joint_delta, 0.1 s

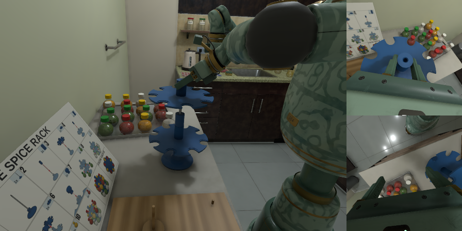R joints 41 61 -29 124 140 -150 110, 353 -329 322, 0 0 -100, 0 100 0, 110. L joints 86 5 -99 102 57 -88 -68, 483 -104 319, 72 -28 -64, -38 -93 -1, 34. Torso joints 501. Base. Camera 476 561 510, 4 -90 -42, -100 -7 4

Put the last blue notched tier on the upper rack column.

L499500499500497500501490
